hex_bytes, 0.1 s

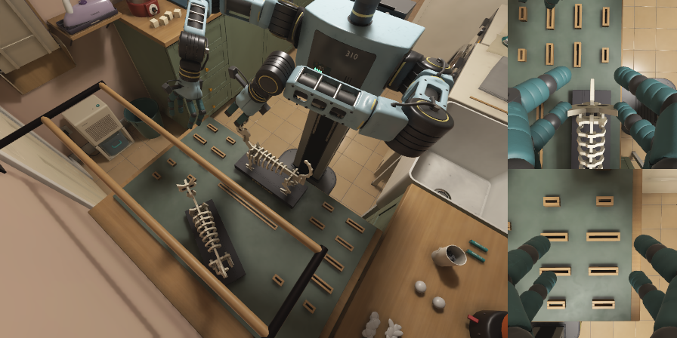R -224 582 530, -26 91 -33, -78 0 63, 70, tips 19 -43 131, 19 43 131, -19 43 131, -19 -43 131. L -37 510 481, -39 87 31, 62 0 78, 35, tips 19 26 131, 19 -26 131, -19 -27 131, -19 28 131. Base. Camera 1661, 1 87 49, 100 -1 0

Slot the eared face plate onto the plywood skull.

8008008008008008005E28008008008008008008008008008008008008008008008077FF807AE58008008008008008008008008008007EE7F6800800800
